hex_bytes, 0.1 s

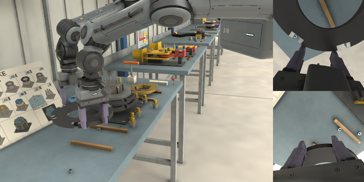R -275 373 1019, 1 100 -4, 88 1 48, 64. L -155 373 804, -2 100 2, 87 1 49, 64. Base. Camera 523, -1 32 95, 100 3 0

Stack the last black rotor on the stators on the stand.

7EA7D77117EB80083951B80E7B27187FF80182051B800800800
